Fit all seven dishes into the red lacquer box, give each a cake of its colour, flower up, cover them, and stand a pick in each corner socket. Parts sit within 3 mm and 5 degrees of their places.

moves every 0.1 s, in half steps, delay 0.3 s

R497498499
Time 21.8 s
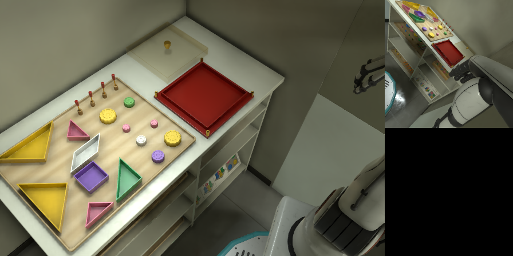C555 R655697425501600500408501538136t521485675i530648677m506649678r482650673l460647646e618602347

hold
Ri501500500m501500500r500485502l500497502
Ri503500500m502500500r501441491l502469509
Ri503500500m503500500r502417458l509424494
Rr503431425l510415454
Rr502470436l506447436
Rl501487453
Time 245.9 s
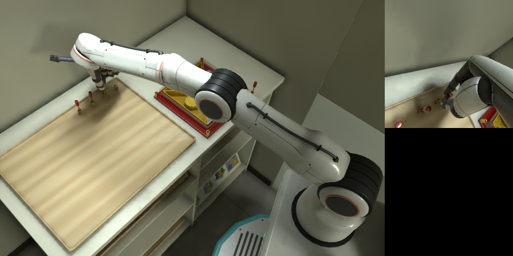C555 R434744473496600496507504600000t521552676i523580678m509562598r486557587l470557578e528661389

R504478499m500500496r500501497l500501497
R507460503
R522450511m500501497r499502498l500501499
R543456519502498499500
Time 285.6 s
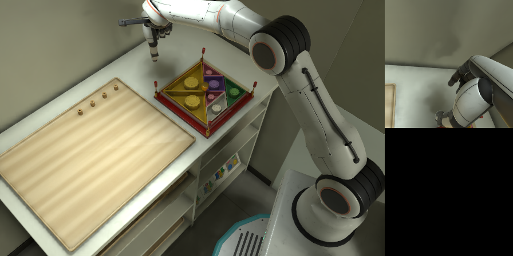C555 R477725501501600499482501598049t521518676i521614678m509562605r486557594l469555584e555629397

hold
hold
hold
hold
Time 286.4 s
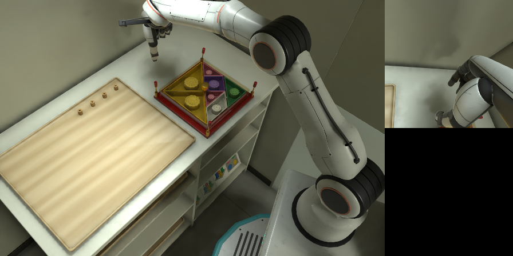C555 R477725501500600500482500598049t521518676i521614678m509562605r486557594l469555584e555629396

hold
hold
hold
hold
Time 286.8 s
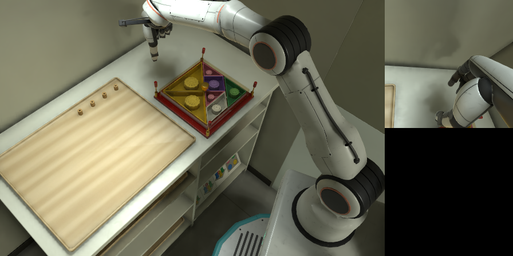C555 R477725501500600500482500598049t521518676i521614678m509562605r486557594l469555584e555629396

done
